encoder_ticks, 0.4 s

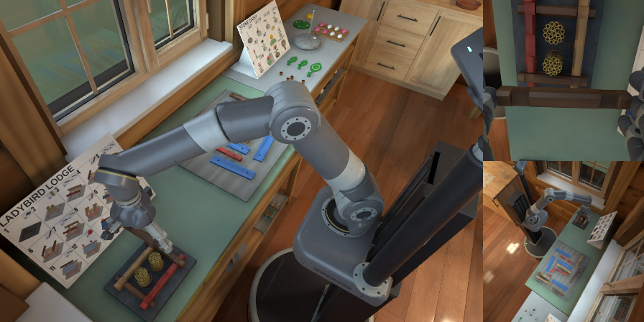R joints -34 33 5 85 -24 75 18, 537 372 199, -2 0 -100, 100 1 -2, 152, tips 0 -88 176, 30 84 179, 0 89 177, -30 83 179. Torso joints 729. Base. Camera 104 614 1025, 31 -58 -75, -85 -52 4
1658,2418,2104,3010,1780,2904,2251,152,0,-88,176,30,84,179,0,89,177,-30,83,179,729,0,0,2048

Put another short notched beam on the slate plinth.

1572,2546,2110,2917,1785,2857,2367,138,0,-80,179,30,81,179,0,83,178,-30,81,179,729,0,0,2048
